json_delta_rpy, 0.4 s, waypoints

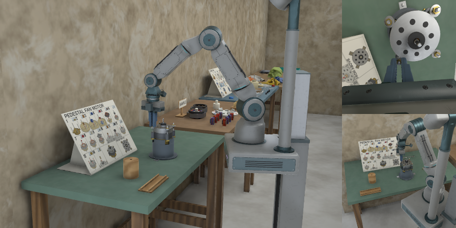R 534 -50 991, 0 0 -100, -90 44 0, 9. Base. Camera 305 1854 1450, 7 -98 -21, -100 -7 1

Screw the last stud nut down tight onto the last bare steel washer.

{"arm": {"position": {"x": -0.2, "y": -0.1, "z": 0.0}, "rotation": {"roll": -0.1, "pitch": -0.5, "yaw": -3.5}, "grip": 0.04}}
